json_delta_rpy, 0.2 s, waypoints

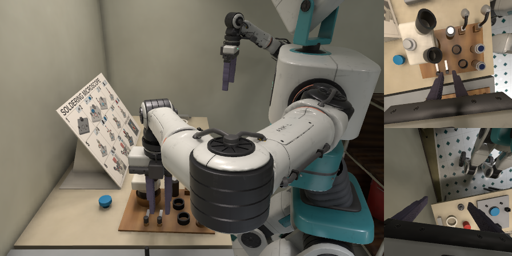R 338 -359 220, 0 0 -100, 0 100 0, 128. L 367 300 66, 0 0 -100, -96 -29 0, 27. Base. Camera 143 756 535, 28 -86 -43, -95 -32 3

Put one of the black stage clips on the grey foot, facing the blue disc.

{"right": {"position": {"x": -0.6, "y": -1.0, "z": -1.0}}, "left": {"position": {"x": 0.2, "y": 0.7, "z": -2.0}, "rotation": {"roll": 0.1, "pitch": -0.1, "yaw": 0.0}, "grip": 0.22}}
